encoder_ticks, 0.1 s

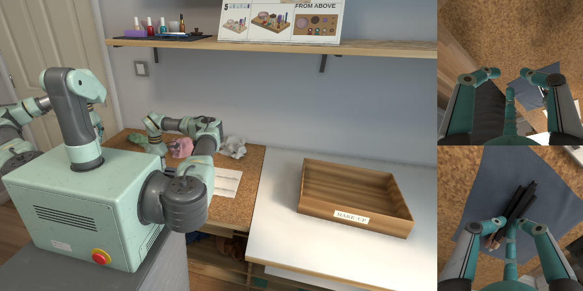R joints 92 -3 -96 77 -119 102 48, 484 104 38, 0 0 -100, -100 -1 0, 5, tips 0 -16 147, 6 5 145, -6 5 146. L joints 100 66 -81 109 -129 133 -4, 429 369 171, 1 0 -100, 100 -1 1, 40, tips 0 28 147, 24 -14 146, -24 -14 146. Torso joints 271. Base. Camera -337 -390 666, 85 22 -47, 26 -97 1
3090,2011,956,2925,698,3204,2593,5,0,-16,147,6,5,145,-6,5,146,3182,2793,1130,3292,575,3564,2003,40,0,28,147,24,-14,146,-24,-14,146,271,0,0,2048

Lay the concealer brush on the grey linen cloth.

3082,2009,953,2922,693,3197,2597,0,0,-4,141,-5,-2,138,5,-3,138,3182,2794,1130,3292,575,3563,2003,40,0,28,147,25,-14,147,-24,-14,147,271,0,0,2048
